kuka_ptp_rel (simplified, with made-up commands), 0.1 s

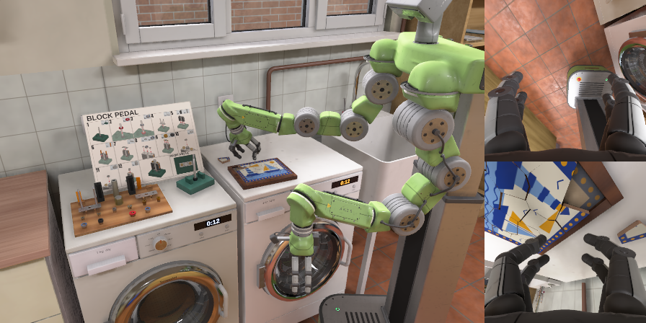R joints 8 26 52 23 91 152 124, 558 -360 919, -28 -36 -89, 90 -41 -12, 57, tips 18 -36 147, 18 37 147, -18 36 146, -18 -36 146. L joints 11 -34 57 88 57 -144 136, 380 257 811, 0 0 -100, 0 -100 0, 126, tips 18 74 147, 18 -74 147, -18 -74 147, -18 74 147. Torso joints 680. Base. Camera 496 1141 1603, 5 -90 -43, -100 -5 -1

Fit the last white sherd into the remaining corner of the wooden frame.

R: PTP_REL {A1 -0.01, A2 0.26, A3 -0.53, A4 0.32, A5 0.20, A6 -0.61, A7 0.01}
R: GRIP(57.5)
